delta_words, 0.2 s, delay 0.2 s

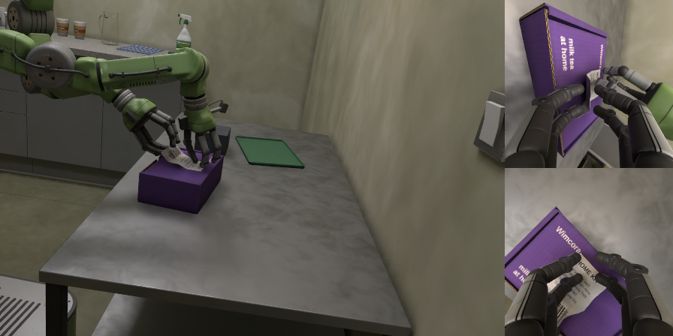R -70 396 1136, 23 96 17, 62 -1 -78, 20, tips 18 -19 146, 18 18 147, -18 17 146, -18 -18 147. L -167 377 1148, 80 59 -13, 58 -81 -10, 14, tips 18 15 146, 18 -15 147, -18 -17 148, -18 15 147. Base. Camera 496, 5 34 94, 99 -15 0

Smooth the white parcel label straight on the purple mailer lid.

R left 1 down 7 tipaway 0 open 1t500500500i500501500m500511503r500496501 L left 8 away 1 tipaway 0 close 1t500499500i500500500m500502498r500500500 B500500500
